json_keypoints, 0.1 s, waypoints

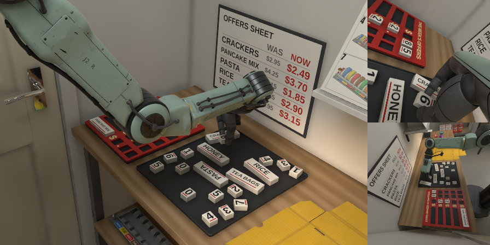R 621 258 57, 0 1 -100, 8 100 1, 12, tips 19 33 149, 21 76 150, 8 52 87, -14 49 77. Camera 100 -685 775, 32 78 -53, 93 -36 2
{"arm": {"points": [621.4, 256.2, 177.3, 620.1, 242.1, 57.1, 622.8, 273.9, 57.6], "thumb": [19.5, 32.9, 148.9], "index": [20.8, 75.5, 150.2], "middle": [8.2, 52.4, 86.7], "ring": [-13.5, 48.6, 77.3]}}

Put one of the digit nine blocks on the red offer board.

{"arm": {"points": [602.7, 266.8, 176.0, 596.7, 255.4, 55.8, 609.5, 281.8, 56.2], "thumb": [19.6, 34.6, 148.5], "index": [20.5, 73.8, 149.5], "middle": [8.1, 52.3, 87.5], "ring": [-13.5, 48.6, 77.6]}}
